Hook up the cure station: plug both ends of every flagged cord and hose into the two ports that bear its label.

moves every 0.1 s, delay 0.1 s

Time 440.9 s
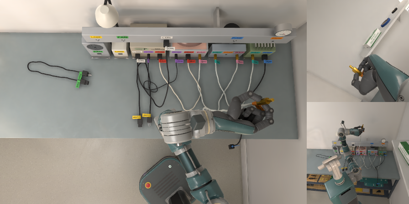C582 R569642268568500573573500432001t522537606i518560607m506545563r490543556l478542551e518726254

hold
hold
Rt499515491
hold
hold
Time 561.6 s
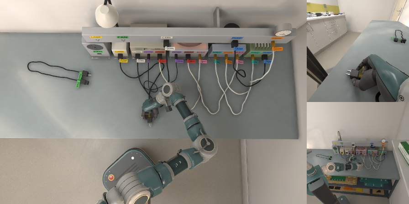C582 R498819267500581441400498498013t515528624i515567625m506544574r491540566l479539560e555753230

Rt500504499i500495499
Rt501517495i502483495m500500498r499501498l500500498
Rt503529488i505472488m500500497r500500497
Rt504533486i506468486m500500497l501500497
R499498499t504533485i506468485m500500497r500500497
R499490499t504533486m500500497r500500497l501500497
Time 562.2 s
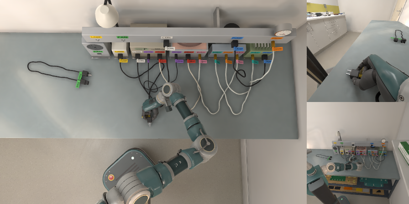C582 R498818267500581441400498498009t515531624i515565625m506544571r491540563l479539557e555753230

R498481499500502500500m500500497
R493474497500506499500m500500497r500500497l500500498
R486474495499510499500m500500497r500500497l500500498
R480483494499513500500
R476494495499516500500m500500497r500501498l500501498
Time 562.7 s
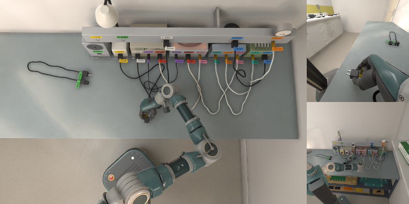C582 R494808266494580441400499508009t515531624i516565625m507544566r491540559l479539554e558751226

R475500494499517500500e503507484
R476501494499517500500e504505484
R476501494499517500500m500501498r499501499l500501499e503505483
R477500494499517500500e502505484
R481500494499514500500
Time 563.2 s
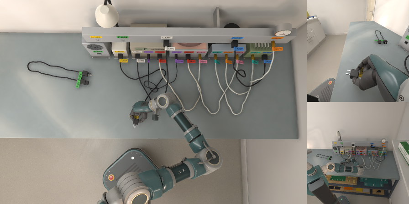C582 R480808263476579444408500538009t515531624i516565625m507544563r490541557l479541552e559754218

R486500496500510500500r500501499l500501499
R492500498
R497500499500502500500
Rr500501499
hold
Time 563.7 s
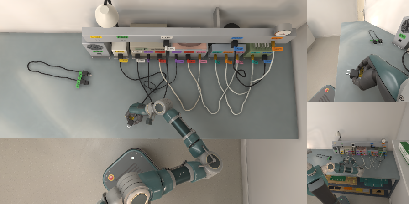C582 R475808262469579447413500550009t515531624i516565625m507545562r490542556l478542551e560755213

R498498499
R493490500500505500500
R486482501500511500500e500505489
R481481501500516500500e498511484
R479482502501518500500e495515483
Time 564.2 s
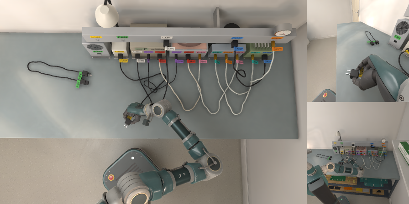C582 R471803263464579450419500559009t515531624i516565625m507545562r490543556l478542551e560756211

R478487503500519500500e493517485
R477491503500519500500e494513489
R477496503500519500500
R477500502500518500500
R477503502500518501500
